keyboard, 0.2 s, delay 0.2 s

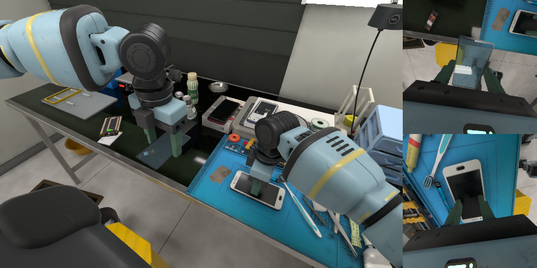R 163 473 316, 0 100 0, -49 0 -87, 38. L -86 308 315, 0 100 0, 83 0 -55, 66. Base. Camera 505, 0 66 75, 100 0 0

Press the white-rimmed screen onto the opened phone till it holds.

R> f5 L> x2
